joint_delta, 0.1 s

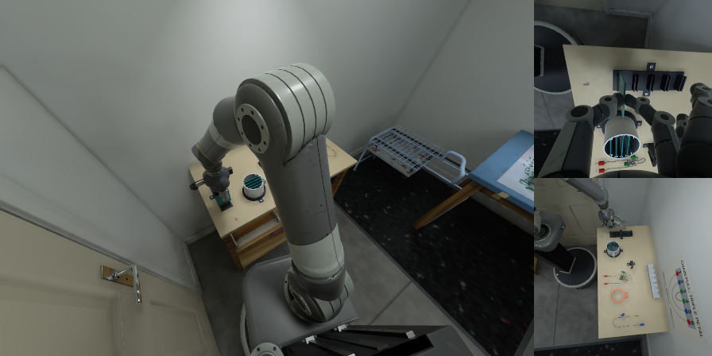R joints -22 19 5 117 -15 43 2, 504 220 118, 11 4 -99, 95 29 12, 0, tips 0 -9 175, 30 113 166, 0 10 177, -30 110 168. Torso joints 772. Camera 14 138 777, 62 -16 -77, -25 -97 0

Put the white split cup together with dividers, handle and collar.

R507464503481490567469500t500526484i500492505m500460475r500492505
